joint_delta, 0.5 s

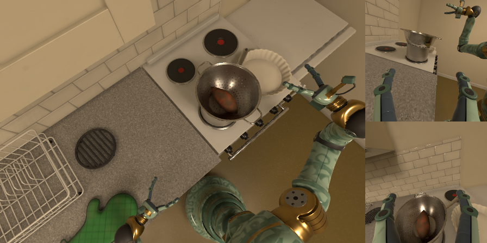R joints 34 71 39 128 -110 82 -55, 333 -347 372, 100 0 -7, -1 -99 -16, 83, tips 0 -50 96, 0 49 97. L joints 19 37 7 126 -67 70 -120, 335 109 161, 18 -98 -7, -97 -19 16, 83, tips 0 50 96, 0 -49 97. Torso joints 356. Camera 322 31 761, 25 -18 -95, -63 -77 -2

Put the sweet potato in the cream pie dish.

R463449468506437458479500 L498499499498499501497500
